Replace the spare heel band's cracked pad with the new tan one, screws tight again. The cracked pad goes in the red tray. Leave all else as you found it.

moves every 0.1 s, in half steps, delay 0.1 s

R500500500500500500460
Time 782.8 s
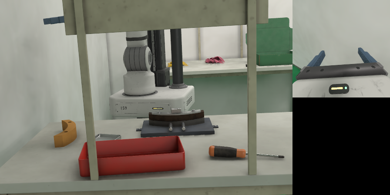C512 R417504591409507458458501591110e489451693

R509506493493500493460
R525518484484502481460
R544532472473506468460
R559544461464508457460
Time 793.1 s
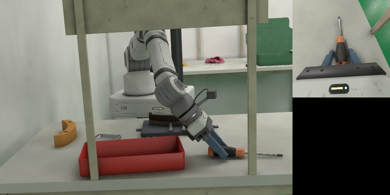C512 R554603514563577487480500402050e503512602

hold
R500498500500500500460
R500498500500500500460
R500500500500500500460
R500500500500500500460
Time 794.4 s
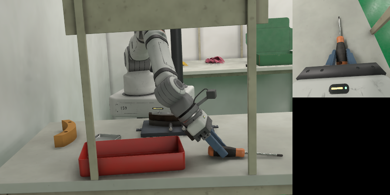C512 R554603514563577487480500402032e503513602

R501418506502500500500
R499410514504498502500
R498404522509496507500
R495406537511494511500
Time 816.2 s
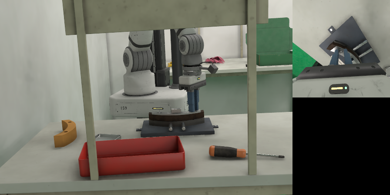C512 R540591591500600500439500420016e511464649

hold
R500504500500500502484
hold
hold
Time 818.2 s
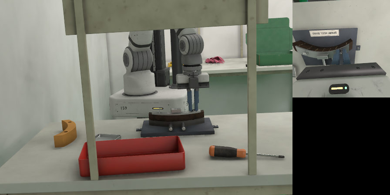C512 R540590592500600500599500511009e511464649

R502498496500370498500
R504498496500370498500
R504498496500370498500
R504498496500370498500
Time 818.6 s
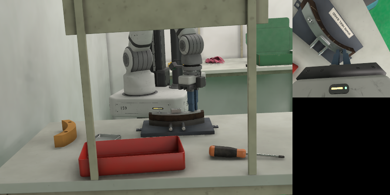C512 R540590592500600501553500585009e511464649

R504498498500370498500
R504498498500370498500
R504498498500370498500
R504498500500370498500
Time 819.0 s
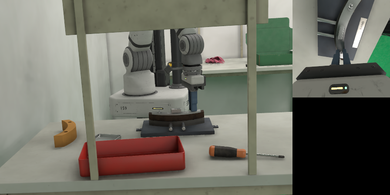C512 R540590591499600500467500594009e511464649

R504498500502370498500
R504498500502370498500
R504498500502372498500
R504498502500398498500
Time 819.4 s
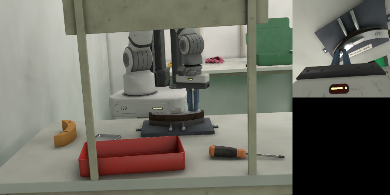C512 R540590591499600500406499533009e511464649

R502498502500444498500
hold
hold
hold
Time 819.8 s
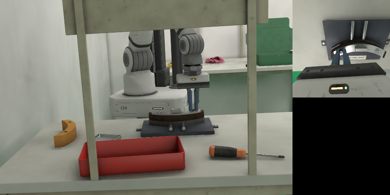C512 R540590591500600500400500498009e511464649

R502498502500502500515
hold
hold
hold
hold
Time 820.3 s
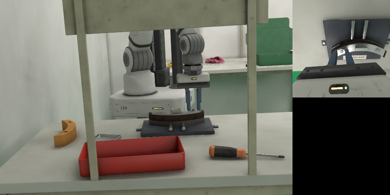C512 R540590591500600500400500499024e511464649

hold
R500500500500526500500
R500500500500574500500
R500500500500612500500
R500500500500628500500
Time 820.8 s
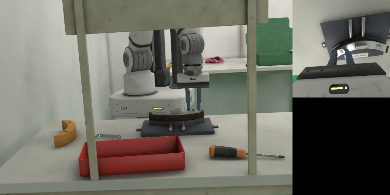C512 R540590591500600500402500520024e511464649

R500500500500630500500
R500500500500630500500
R500500500500628502500
R500498500500628502500
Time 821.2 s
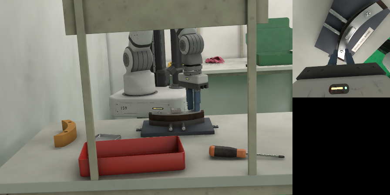C512 R540590591500600500454500589024e511464649

R500498500498630502500
R500500500498630500500
R500500500500630500500
R500500500500630500500
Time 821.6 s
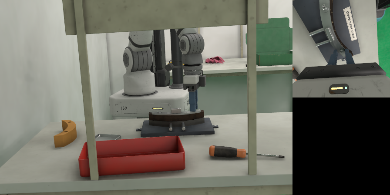C512 R540590591500600500540500592024e511464649

R500500500500630502500
R500500502500628502500
R500500500500628500500
R500500500498630500500
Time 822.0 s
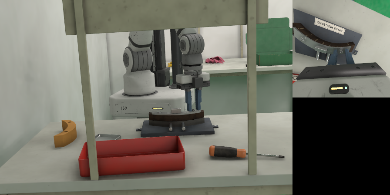C512 R540590591500600500597500526024e511464649

R500498500498630500500
R500498500500630500500
R500500500500630500500
R500500500500630502500
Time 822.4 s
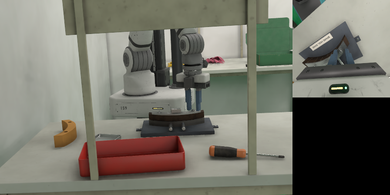C512 R540590591500600500581500441024e511464649

R500500500500628502500
R500500500498628500500
R498500500498630500500
R500500502500630500500
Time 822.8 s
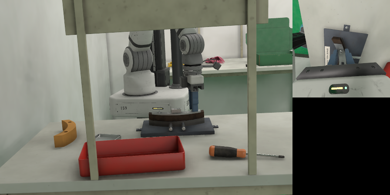C512 R540590591500600500505500400024e511464649

R500498500500604500500
R500500500500556500500
hold
hold
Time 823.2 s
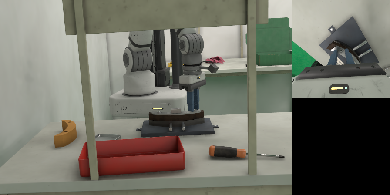C512 R540590591500600500440500420024e511464649

hold
R500500500500498500475
hold
hold
hold
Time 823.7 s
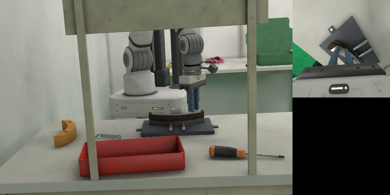C512 R540590591500600500440500420017e511464649

hold
hold
R500498500500474500500
R500500500500426500500
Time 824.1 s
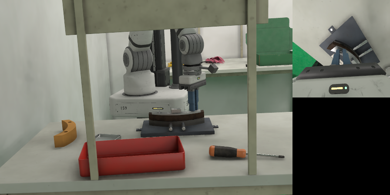C512 R540590591500600500440500420009e511464649

R500500500500388500500
R500500500500374500500
R500500498500372500500
R500500498500370500500
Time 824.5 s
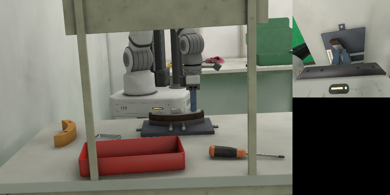C512 R540590592500600500500500400009e511464649

R500500498502370498500
R500500498502370498500
R500500496500370498500
R500500496498370500500
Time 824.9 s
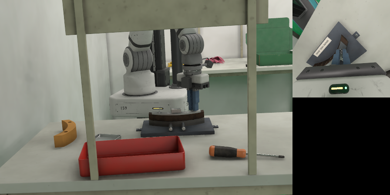C512 R540590592500600501578500438009e511464649

R502500496500370500500
R502500496500370498500
R502500496500370498500
R502500496500372498500
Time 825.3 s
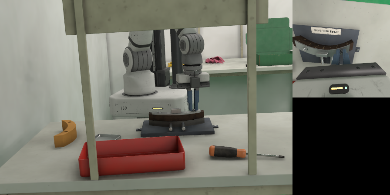C512 R540590592500600501597500523009e511464649

R504500496500372498500
R504500496500370498500
R504500498500370498500
R504500498500370498500
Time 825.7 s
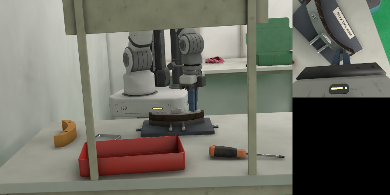C512 R540590592499600501544500590009e511464649

R504500498500370498500
R504500498502370498500
R504500500502370498500
R504500500502370498500
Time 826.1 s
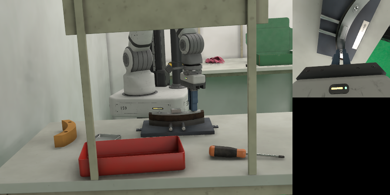C512 R540590591499600500457500590009e511464649

R504500500502370498500
R504500500502372498500
R502500500502398498500
R502500500500444498500
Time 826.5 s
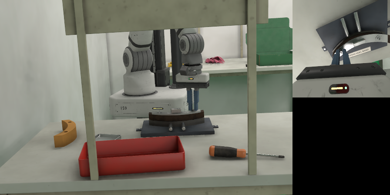C512 R540590591499600500403499523009e511464649

hold
hold
hold
R502500500500500500515
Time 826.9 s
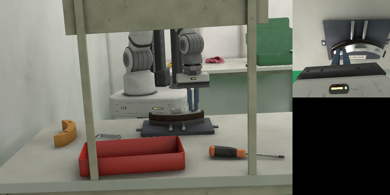C512 R540590591500600500400500498009e511464649

hold
hold
hold
R500500502500528500500
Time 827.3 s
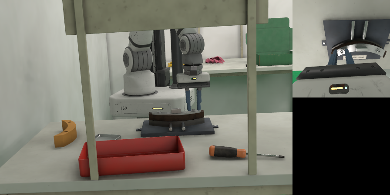C512 R540590591500600500400500498024e511464649

R500500500500576500500
R500500500500612500500
R498498500500626500500
R500498500500630502500
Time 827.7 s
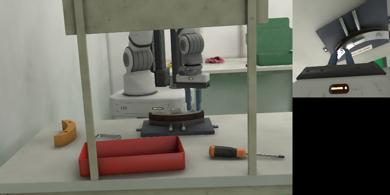C512 R540590591500600500413500550024e511464649

R500500500498630502500
R500500500498630502500
R500500502500630500500
R500498500500630500500
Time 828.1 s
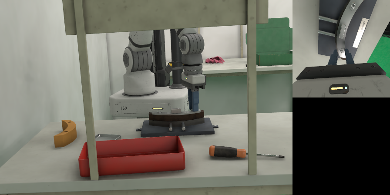C512 R540590591500600500485500599024e511464649

R500500500500628500500
R500500500500628502500
R500500500500630502500
R500500500500630502500
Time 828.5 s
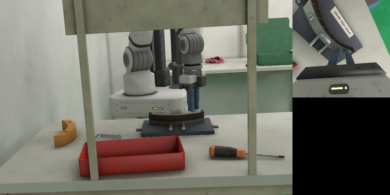C512 R540590591500600500568500574024e511464649

R500500500498630500500
R500500500498630500500
R500500500500630500500
R500500500500630500500
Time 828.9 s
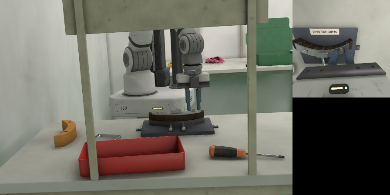C512 R540590591500600500600500493024e511464649

R500500500500628500500
R500498502500628502500
R500498500500630502500
R500500500498630502500
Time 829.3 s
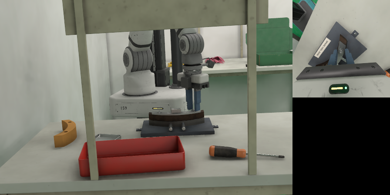C512 R540590591500600500557500418024e511464649

R500500500498630500500
R500500502498630500500
R500500500500630500500
R500500500500602500500
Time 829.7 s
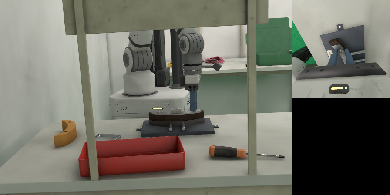C512 R540590591500600500471500404024e511464649

R500500500500554500500
hold
hold
hold
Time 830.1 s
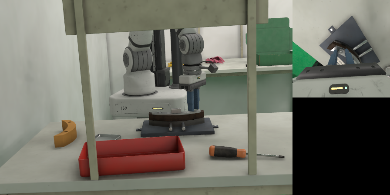C512 R540590591500600500440500420024e511464649

R500498500500500500476
hold
hold
hold
R500500500
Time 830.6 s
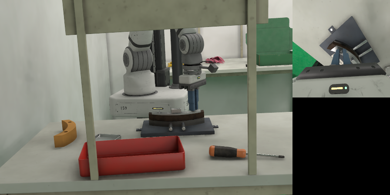C512 R540590591500600500440500420010e511464649

hold
R500500500500474500500
R500500500500426500500
R500500500500388500500
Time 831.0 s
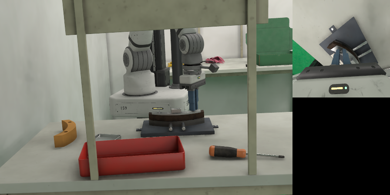C512 R540590591500600500449500414009e511464649

R500500500500372500500
R500500498500370498500
R500500498500370498500
R500500498500370500500
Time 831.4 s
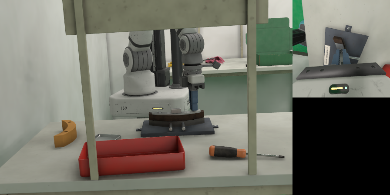C512 R540590592500600500533500406009e511464649

R500500498500370500500
R500500496500370500500
R500500496500372498500
R502500496500372498500
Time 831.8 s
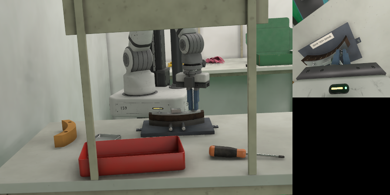C512 R540590592500600500595500467009e511464649

R502500496500370500500
R502500496500370500500
R502500496500370498500
R504500496500370498500
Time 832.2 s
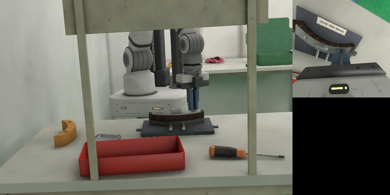C512 R540590592499600501585500553009e511464649

R504500496500370498500
R504500498500370498500
R504500498500372498500
R504500498500372498500
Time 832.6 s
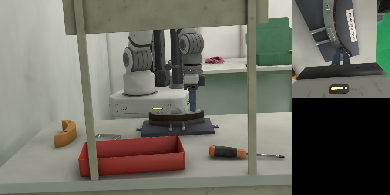C512 R540590592499600500511500599009e511464649

R504500498500370498500
R504500498502370498500
R504500500502370498500
R504500500502370498500
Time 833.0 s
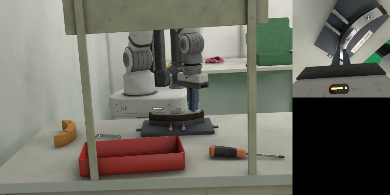C512 R540590591499600500430499571009e511464649

R504500500500370498500
R502500500500398498500
R502500500500444498500
hold
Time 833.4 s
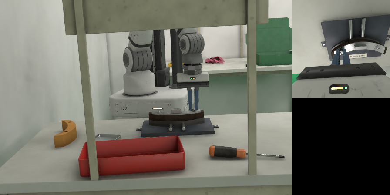C512 R540590591499600500400499501009e511464649

hold
hold
R502500500500502498515
hold
hold
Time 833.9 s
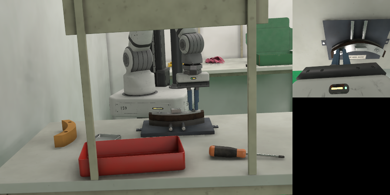C512 R540590591500600500400500499009e511464649

R502500500500500500500
hold
hold
R500500500500526500500
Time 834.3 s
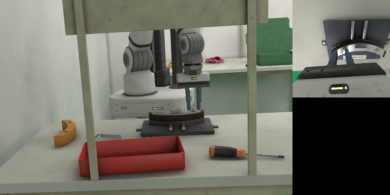C512 R541590591500600500400500499024e511464649

R500500500500574500500
R500500500500612500500
R500500500500628500500
R498500502500630502500
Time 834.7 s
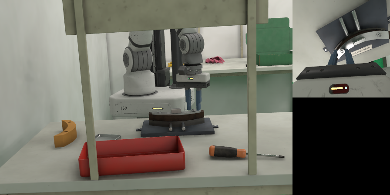C512 R541590591500600500413500550024e511464649

R500500502500630502500
R500500500500630502500
R500500500498630500500
R500500500498630500500
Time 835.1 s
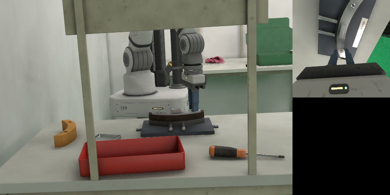C512 R540590591500600500485500599024e511464649

R500498500500628500500
R500498500500628500500
R500500500500630502500
R500500500500630502500
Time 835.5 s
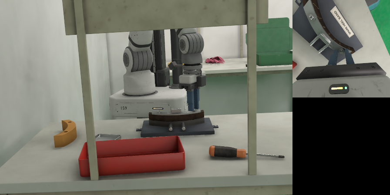C512 R540590591500600500568500574024e511464649

R500500500500630500500
R500500500500630500500
R500500502500630500500
R500500500500628502500
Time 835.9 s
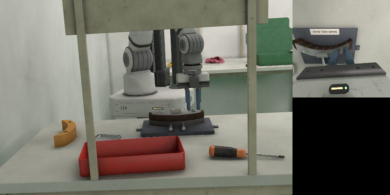C512 R540590591500600500600500492024e511464649

R500500500498628502500
R500498500498630502500
R500498500498630500500
R500500500500630500500
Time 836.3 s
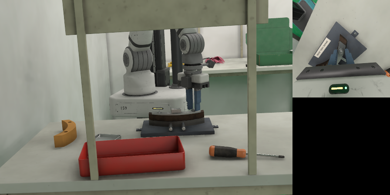C512 R541590591500600500557500418024e511464649

R500500500500630500500
R500500500500602500500
R500500500500554500500
R500500500500516500500
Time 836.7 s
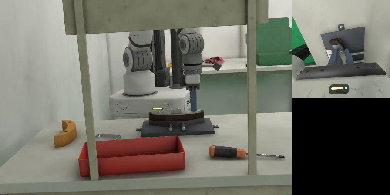C512 R540590591500600500483500402024e511464649

R500500500
hold
R500500500500500500476
R500500500
hold
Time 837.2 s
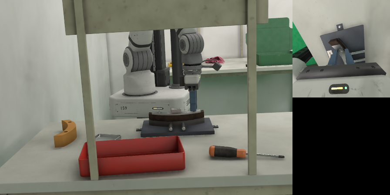C512 R540590591500600500480500402024e511464649

hold
hold
hold
R500498498498492500500
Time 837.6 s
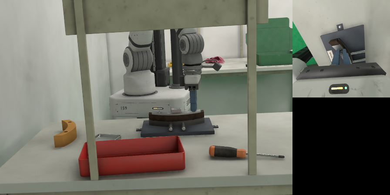C512 R541590591500600501480501402009e511464649

R500498498500450500500
R500498498500404500500
R500500498500376500500
R500500498500370498500
